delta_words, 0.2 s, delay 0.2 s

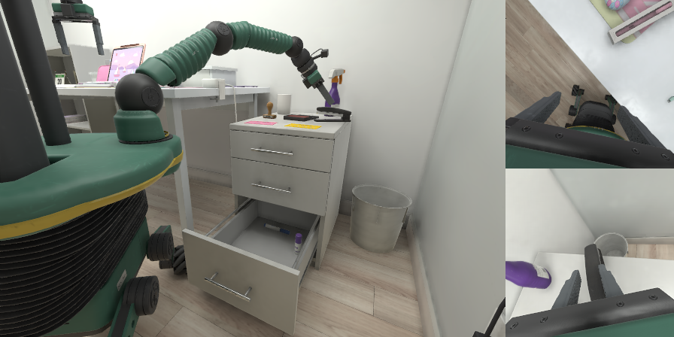R 326 55 1002, 65 74 15, -7 25 -96, 36. L -627 -123 933, 0 100 0, 99 0 12, 110. Base. Camera 747, 0 34 94, 100 0 0

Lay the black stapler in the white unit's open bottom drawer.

R right 23 down 17 near 4 tipaway 0 open 35 L right 0 tipaway 0 B500500500
